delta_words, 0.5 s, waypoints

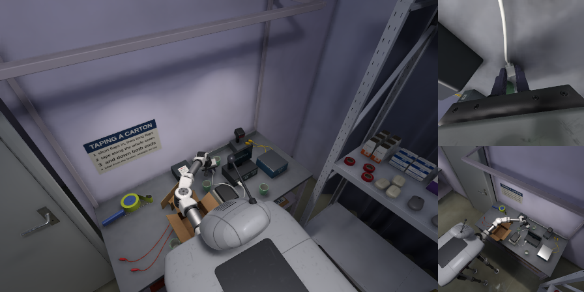R -58 1233 1084, 26 92 28, -95 30 -9, 19. Base. Camera 1253, -1 68 74, 100 1 0

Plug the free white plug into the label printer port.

R right 8 up 1 away 1 tipnear 1 tipleft 16 close 4 B500500500
